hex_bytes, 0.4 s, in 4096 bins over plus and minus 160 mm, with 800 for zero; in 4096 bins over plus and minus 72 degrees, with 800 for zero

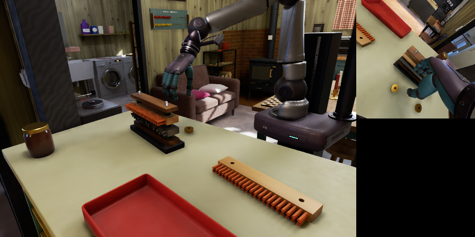R 4 196 747, 0 100 0, -69 0 -73, 56, tips 15 11 124, 21 82 125, 4 82 125, -13 82 122, -28 85 109. Base. Camera 1294, -1 35 94, 100 4 0

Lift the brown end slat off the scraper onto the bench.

61EB4F7747FE8038776B6800800800800800800800800800800800800800800800800800800
